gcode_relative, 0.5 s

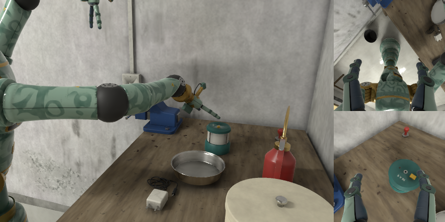R 661 -153 128, 79 4 -62, 5 -100 0, 83, tips 0 -50 96, 0 49 97. L 356 35 400, 0 0 -100, 0 -100 0, 83, tips 0 50 96, 0 -49 97. Camera 129 -837 416, 46 83 -31, 88 -48 1

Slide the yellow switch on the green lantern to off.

T1 G91 G1 X3.2 Y0.7 Z-27.8 A0.0 B0.1 C-0.8 S83.2
T2 G91 G1 X-0.3 Y0.3 Z0.1
